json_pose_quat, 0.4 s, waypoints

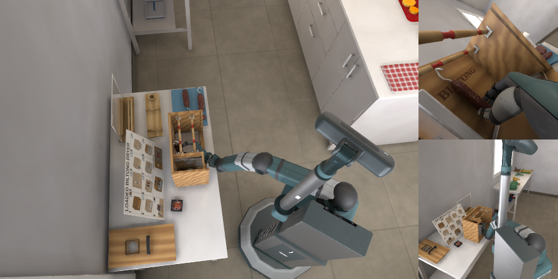R -3 759 870, -63 78 -1, 77 63 2, 11, tips 15 32 124, 21 58 125, 4 58 125. Base. Camera -460 330 2426, 35 20 -92, 51 -86 1
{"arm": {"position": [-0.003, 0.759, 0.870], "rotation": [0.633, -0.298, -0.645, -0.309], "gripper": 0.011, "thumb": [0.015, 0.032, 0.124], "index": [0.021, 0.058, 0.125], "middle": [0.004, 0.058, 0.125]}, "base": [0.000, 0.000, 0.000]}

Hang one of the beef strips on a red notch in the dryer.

{"arm": {"position": [-0.001, 0.756, 0.891], "rotation": [0.644, -0.294, -0.633, -0.313], "gripper": 0.000, "thumb": [0.016, 0.044, 0.121], "index": [0.021, 0.052, 0.123], "middle": [0.004, 0.055, 0.124]}}
